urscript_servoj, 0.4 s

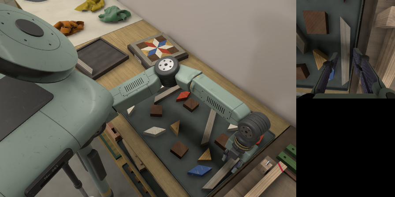R joints 25 108 89 85 72 93 -96, 425 -524 66, 0 0 -100, -25 -97 0, 40. Torso joints 610. Base. Camera -65 -473 882, 54 36 -76, 55 -83 -1
servoj([0.4396, 1.8910, 1.5479, 1.4794, 1.2512, 1.6246, -1.6745])
rq_move(171)
set_torso([0.610])
set_base([0.000, 0.000, 0.0000])

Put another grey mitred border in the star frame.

servoj([0.4326, 1.8840, 1.5533, 1.4927, 1.2589, 1.6127, -1.6770])
